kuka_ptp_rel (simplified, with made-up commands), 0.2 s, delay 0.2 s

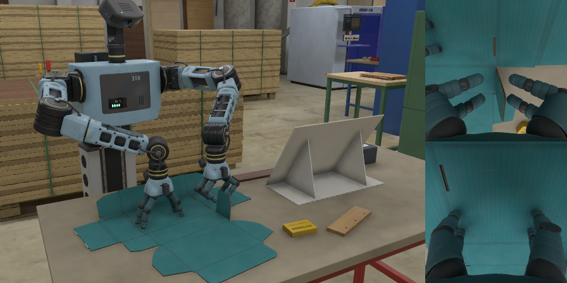R joints 82 25 -106 87 84 -70 -25, 476 -81 814, 0 0 -100, 1 100 0, 112, tips 19 -66 131, 19 66 131, -19 66 131, -19 -66 131. L joints 96 17 -122 74 101 -61 -37, 546 92 843, 7 0 -100, 2 100 0, 34, tips 19 25 109, 19 -25 110, -19 -25 109, -19 25 109. Torso joints 692. Base. Camera 1470 -635 1388, -76 58 -28, 61 79 0

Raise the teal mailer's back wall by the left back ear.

R: GRIP(100.6)
L: GRIP(23.8)
L: SET_thumb({thumb_x 0.0, thumb_y -3.2, thumb_z 3.0})
L: SET_index({index_x 0.0, index_y 2.1, index_z 1.4})
L: SET_middle({middle_x 0.0, middle_y 3.3, middle_z 0.7})
L: SET_ring({ring_x 0.0, ring_y -3.3, ring_z 0.7})
